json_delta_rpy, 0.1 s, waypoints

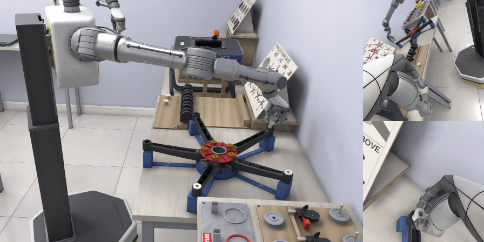R 805 -400 918, -11 14 -98, 94 -32 -15, 19, tips 15 32 134, 26 67 136, 7 66 135, -11 47 60. L 365 579 1092, 0 0 -100, -17 99 0, 4, tips 17 -36 122, 19 -66 124, 7 -47 80, -11 -43 71. Base. Camera -117 -1516 1620, 36 81 -46, 92 -38 4

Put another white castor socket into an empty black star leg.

{"right": {"position": {"x": 1.6, "y": -1.4, "z": -0.9}, "rotation": {"roll": -0.3, "pitch": -0.1, "yaw": 0.5}, "grip": 0.04, "thumb": {"thumb_x": -2.0, "thumb_y": 16.8, "thumb_z": -4.9}, "index": {"index_x": -2.0, "index_y": -10.2, "index_z": -3.1}, "middle": {"middle_x": -0.2, "middle_y": -5.5, "middle_z": -2.2}, "ring": {"ring_x": 0.0, "ring_y": -0.7, "ring_z": 0.3}}, "left": {"position": {"x": 0.2, "y": -0.2, "z": 0.0}, "rotation": {"roll": 0.1, "pitch": 0.3, "yaw": 0.2}, "grip": 0.03, "thumb": {"thumb_x": -0.2, "thumb_y": 0.1, "thumb_z": 0.0}, "index": {"index_x": -0.3, "index_y": 0.3, "index_z": 0.0}, "middle": {"middle_x": 0.0, "middle_y": -0.1, "middle_z": 0.2}, "ring": {"ring_x": 0.0, "ring_y": -0.2, "ring_z": -0.3}}, "base": {"forward": 0.1, "left": 0.1, "turn_left": 0.1}}
